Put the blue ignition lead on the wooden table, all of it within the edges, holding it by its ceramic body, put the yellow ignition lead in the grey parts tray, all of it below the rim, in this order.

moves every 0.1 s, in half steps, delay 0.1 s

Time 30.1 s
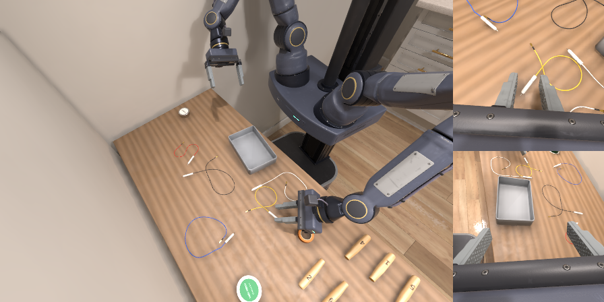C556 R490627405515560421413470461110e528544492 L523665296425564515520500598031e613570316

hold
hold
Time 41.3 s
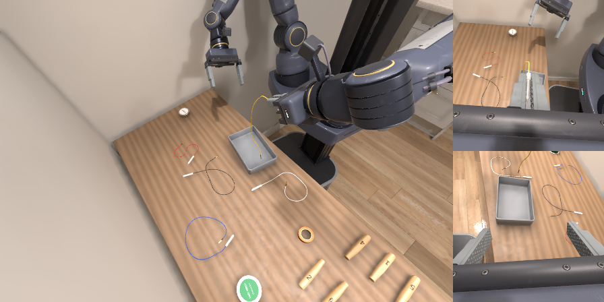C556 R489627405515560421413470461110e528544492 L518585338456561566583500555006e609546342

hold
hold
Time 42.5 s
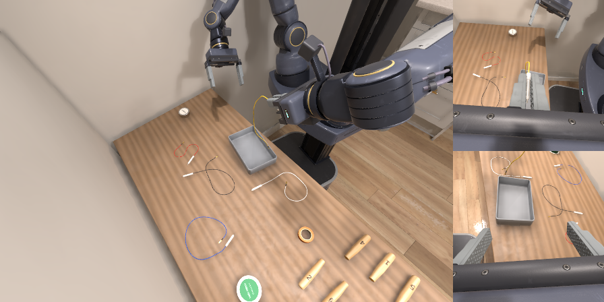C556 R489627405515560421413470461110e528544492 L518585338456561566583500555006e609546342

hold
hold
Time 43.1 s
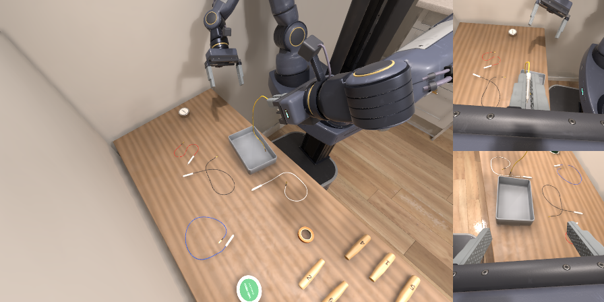C556 R489627405515560421413470461110e528544492 L518585338456561566583500555006e609546342

hold
hold
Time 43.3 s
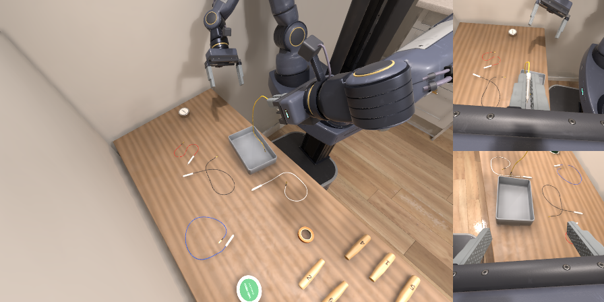C556 R489627405515560421413470461110e528544492 L518585338456561566583500555006e609546342

hold
hold
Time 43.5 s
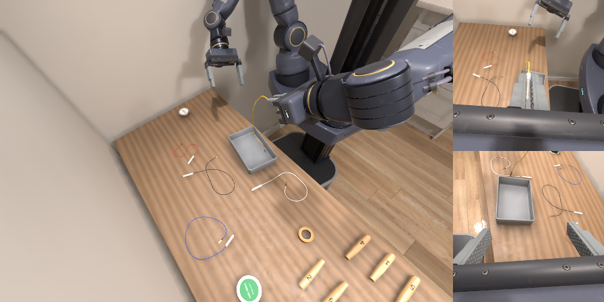C556 R489627405515560421413470461110e528544492 L518585338456561566583500555006e609546342

hold
L505522509499510499500
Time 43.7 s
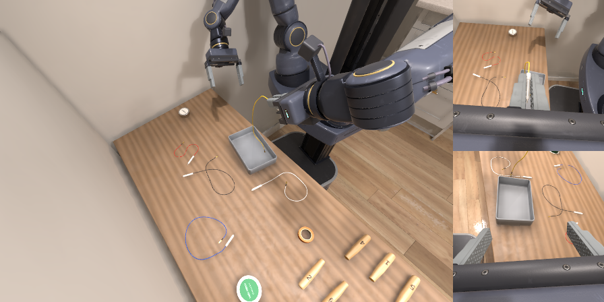C556 R489627405515560421413470461110e528544492 L518585338456561566583500555006e609546342

L508548517497518500500
L508572526496526498500
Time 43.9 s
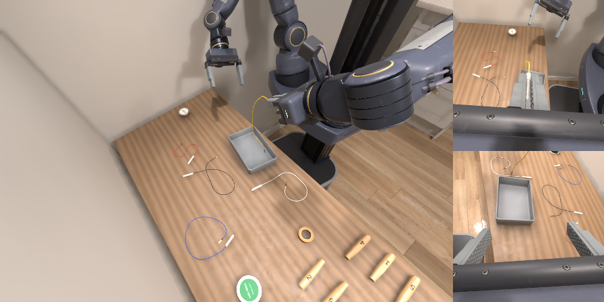C556 R489627405515560421413470461110e528544492 L518586338457561566584500555006e608547341

L510586532494532497500e482524460
L509596530494530497500e479528457
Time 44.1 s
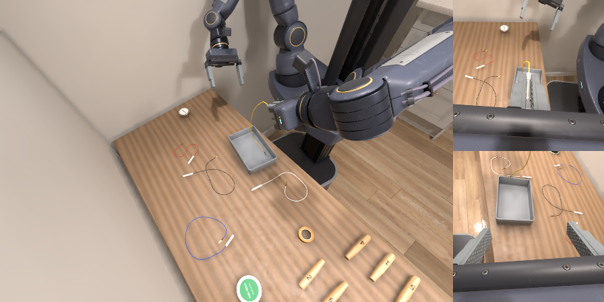C556 R489627405515560421413470461110e528544492 L519594341464562570589500546006e607548339

L506602527493524498500e477528461
L501598524493514498500
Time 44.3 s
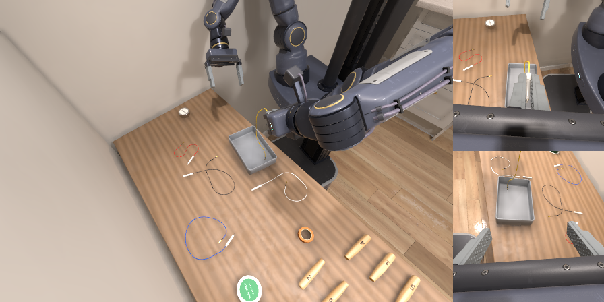C556 R489627405515560421413470461110e528544492 L519605344473564572594500535006e605551334

L496598520493508498500
L492600515493502498500
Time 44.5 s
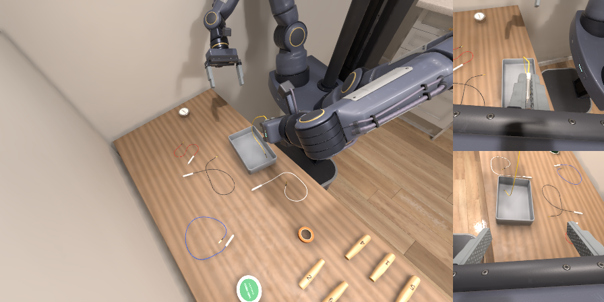C556 R489627405515560421413470461110e528544492 L519615346478566572596500529006e602554331

L488600514493500498500
L487600515493500498500
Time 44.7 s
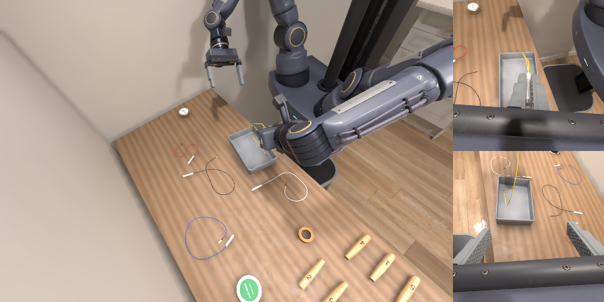C556 R489627405515560421413470461110e528544492 L518626348479567571596500528006e600556327

L485596514493500498500e469538463
L485594514493498498500
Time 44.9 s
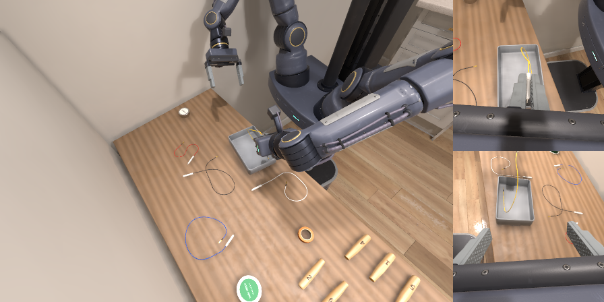C556 R489627405515560421413470461110e528544492 L517636349480569570596500528006e596560324

L484592512493498498500
L485586511493500498500
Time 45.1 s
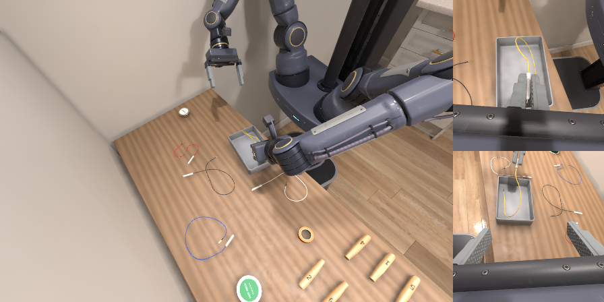C556 R489627405515560421413470461110e528544492 L515644350481570568596500528006e593564320

L484578509493500498500
L486568508
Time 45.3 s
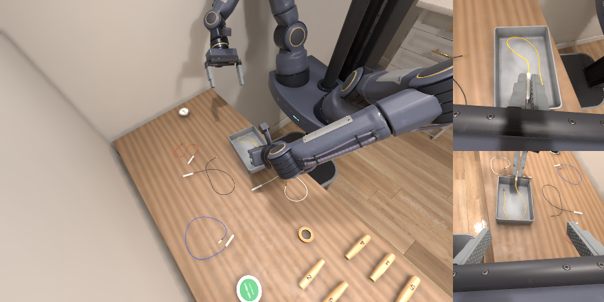C556 R489627405515560421413470461110e528544492 L513656352481572566596499528006e588568317

L490556507494498500500
L497542503
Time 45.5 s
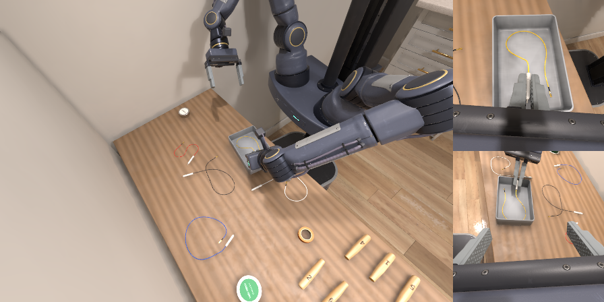C556 R489627405515560421413470461110e528544492 L512662352482573565596499528006e584572315

L501532501
L501518501
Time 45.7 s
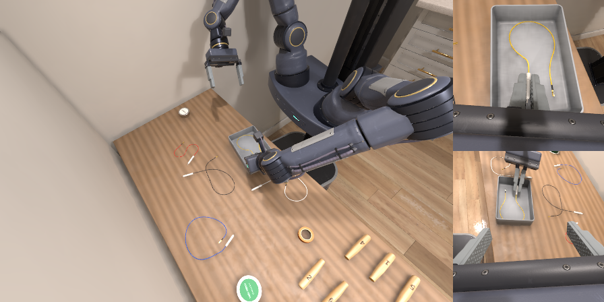C556 R489627405515560421413470461110e528544492 L511668353481575564596500529006e582574314

hold
hold
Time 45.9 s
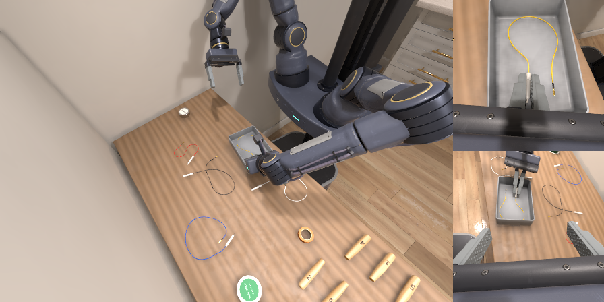C556 R489627405515560421413470461110e528544492 L511671353481575564596500529006e581576314

hold
hold
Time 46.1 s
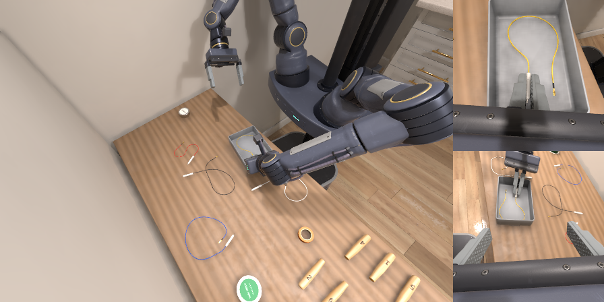C556 R489627405515560421413470461110e528544492 L511671353481575564596500529006e581576314

hold
L501498499
hold
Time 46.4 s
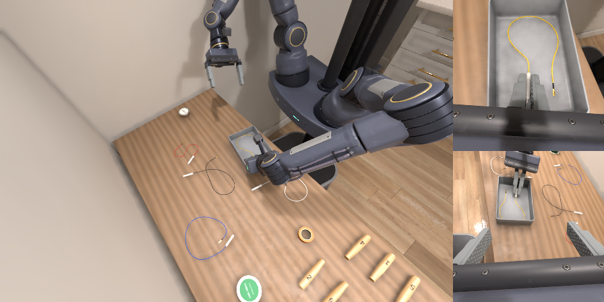C556 R489627405515560421413470461110e528544492 L511671353481575564596500529006e581576314

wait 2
L501498501500500500510
L501498501500502500508
hold
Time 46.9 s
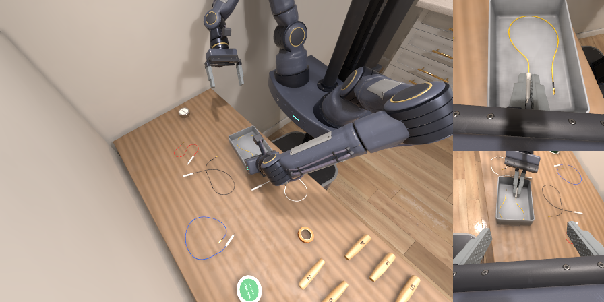C556 R489627405515560421413470461110e528544492 L511671353481575564596500529006e581576314

L501500501500500500500
hold
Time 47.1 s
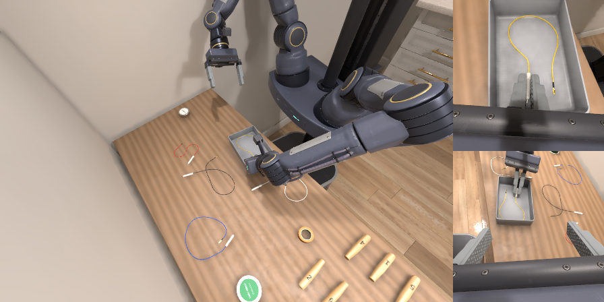C556 R489627405515560421413470461110e528544492 L511671353481575564596500528006e581576314

hold
L503486500
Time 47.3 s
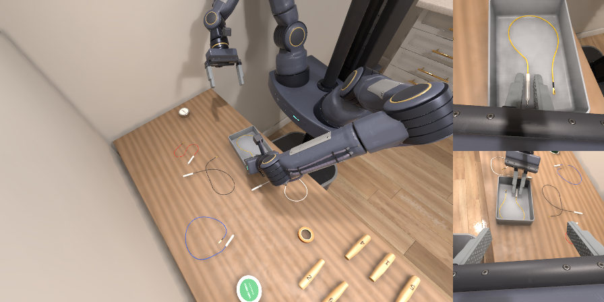C556 R489627405515560421413470461110e528544492 L511671353481575564596500528014e581576314

L501466499e515486505
L502440496501498501507
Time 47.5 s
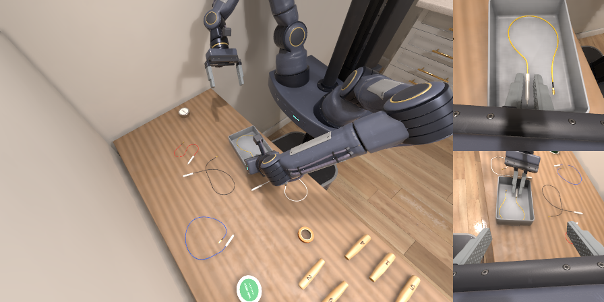C556 R489627405515560421413471461110e528544492 L511670353481575564596500528014e582575314

L503420492504494502500
L503406486510488505524
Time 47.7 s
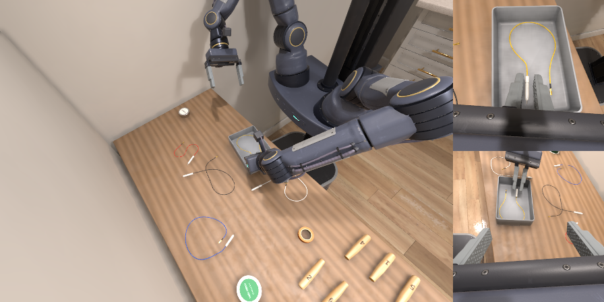C556 R489627405515560421413471461110e528544492 L511665352481574564596500529014e584573315

L502402482514480506500
L502406479518476508534
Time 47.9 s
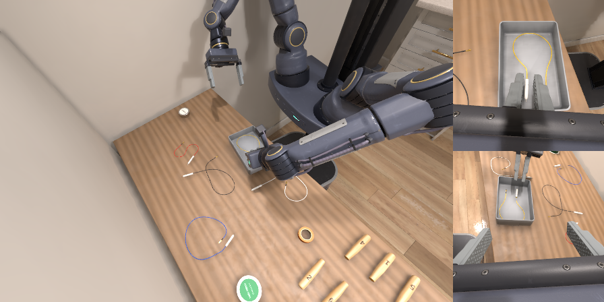C556 R489627405515560421413470461110e528544492 L511655351477572565594500533019e589568318

L502412479518474508500
L502426482515478508512
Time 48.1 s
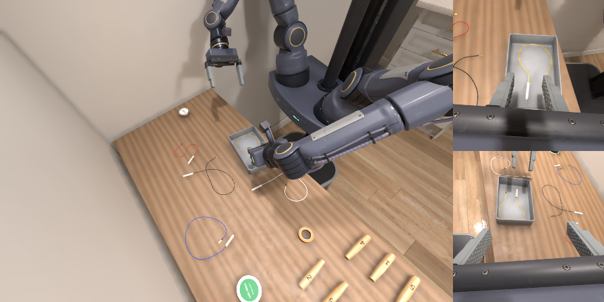C556 R489627405515560421413470461110e528544492 L511645348470568567591500541048e595564320

L503446486513484505500
L500468492508490503500
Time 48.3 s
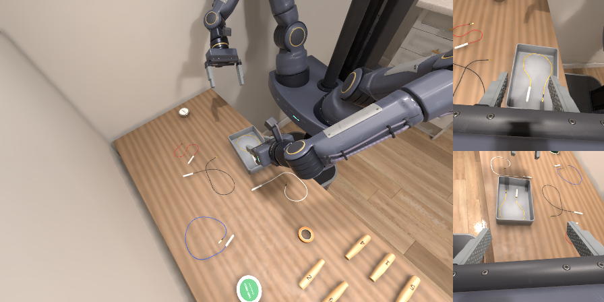C556 R490627405515560421413470461110e528544492 L511637346462563568588500548060e599560323

L500486497
hold
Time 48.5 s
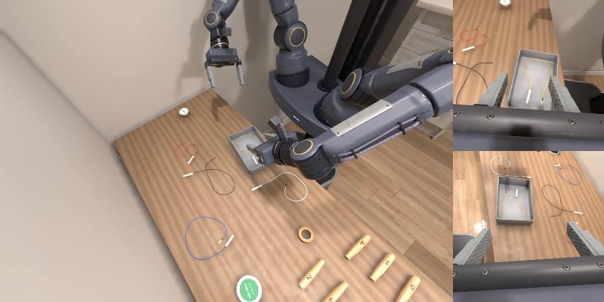C556 R489627405515560421413470461110e528544492 L511633345459561568586500552060e601559324

hold
hold
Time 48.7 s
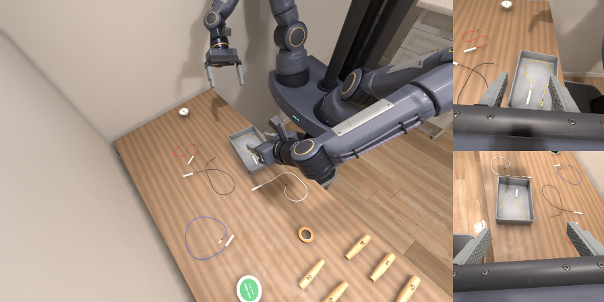C556 R489627405515560421413470461110e528544492 L511633345459560568585500552060e601559324

hold
hold
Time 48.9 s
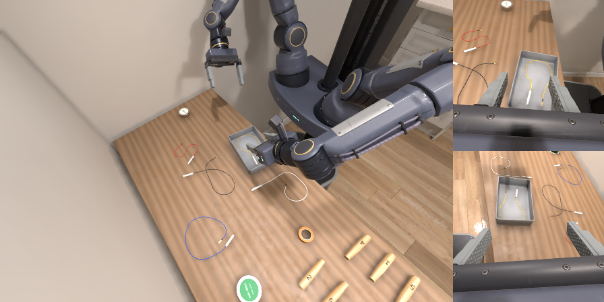C556 R489627405515560421413470461110e528544492 L511633345459560568585500552060e601559324

hold
hold
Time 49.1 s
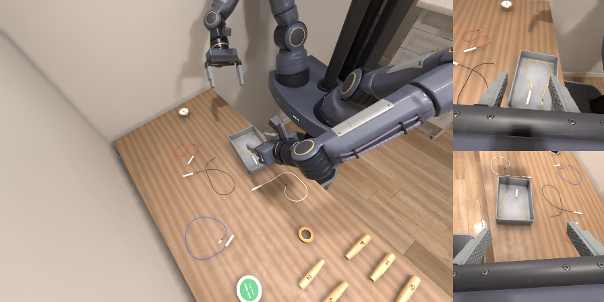C556 R489627405515560421413470461110e528544492 L511633345459560568585500552060e601559324

hold
hold
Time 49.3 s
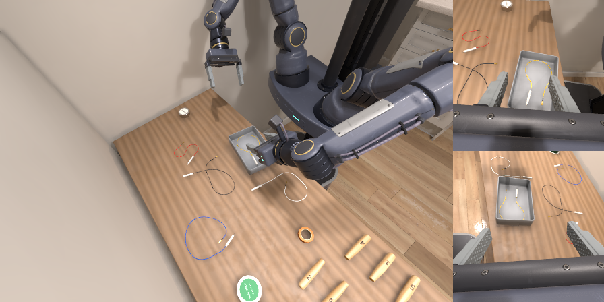C556 R489627405515560421413470461110e528544492 L511633345459560568585500552060e601559324

done
